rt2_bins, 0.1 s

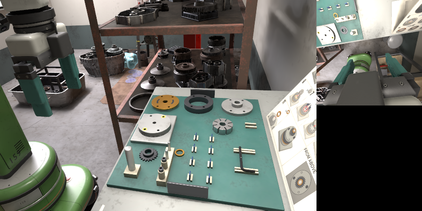R 595 -313 310, 0 0 -100, 0 -100 0, 94. Base. Camera 877 -651 507, -22 83 -52, 97 21 -8

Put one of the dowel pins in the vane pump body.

0 128 128 119 128 128 128 0 128 128 128
